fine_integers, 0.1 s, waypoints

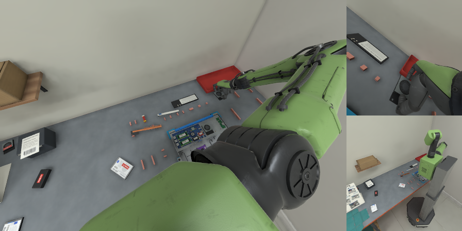R 396 -572 56, -3 0 -100, 100 -5 -3, 29, tips 16 17 107, 16 77 107, 6 45 63, -10 42 56. Base. Camera 108 -36 664, 44 -27 -86, -53 -85 0
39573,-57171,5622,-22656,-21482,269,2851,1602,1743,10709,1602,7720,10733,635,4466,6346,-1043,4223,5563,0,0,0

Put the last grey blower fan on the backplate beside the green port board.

39628,-57115,6097,-22685,-21476,445,1265,1593,2227,10546,1682,7107,10593,637,4469,6337,-1039,4137,5721,-4,0,-7
